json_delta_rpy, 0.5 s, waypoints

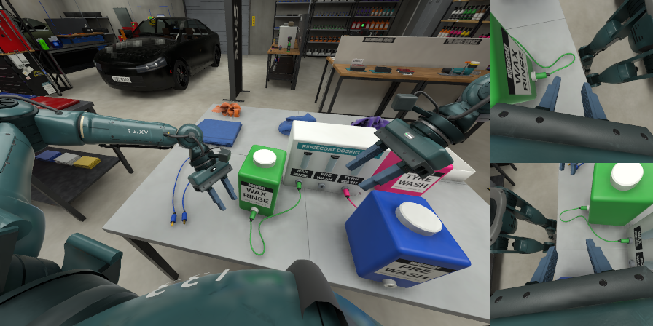R 429 -136 325, -18 56 -81, 95 30 -1, 50. L 360 164 184, -22 -54 -81, -92 39 -1, 36. Base. Head 18 42. Camera 109 27 586, 71 23 -67, 31 -95 0

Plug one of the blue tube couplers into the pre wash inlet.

{"right": {"position": {"x": -0.4, "y": -0.6, "z": 0.2}, "rotation": {"roll": 0.0, "pitch": -0.1, "yaw": 0.0}}, "left": {"position": {"x": -0.1, "y": -0.3, "z": 0.1}}, "base": {"forward": 12.9, "left": 81.4, "turn_left": 10.5}}
